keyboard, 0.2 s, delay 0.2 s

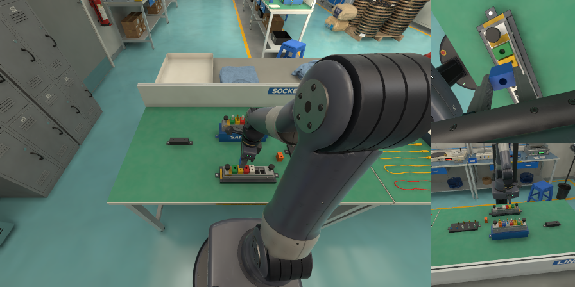R 113 576 363, -9 99 -6, 13 7 99, 33. Base. Head 0 52. Camera 713, 0 78 62, 100 0 0

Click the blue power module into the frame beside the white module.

> d24 f10 w1 q2 j1 x33
